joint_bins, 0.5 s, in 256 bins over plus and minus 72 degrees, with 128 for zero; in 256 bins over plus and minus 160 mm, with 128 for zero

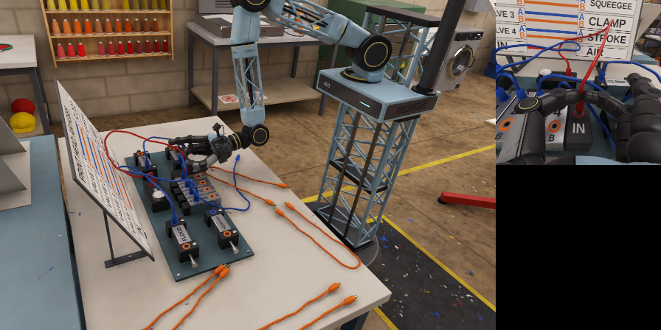R joints 19 66 18 122 -5 -82 72, 801 -23 96, 97 -4 -23, -4 -100 2, 0, tips 0 -8 158, 30 95 177, 0 15 161, -30 124 158. Torso joints 639. Base. Camera 1156 931 746, -46 -71 -54, -87 49 8

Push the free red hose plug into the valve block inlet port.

128 129 128 128 128 126 128 0 128 128 128 128 128 128 128 128 128 128 131 126 128 128 128 128
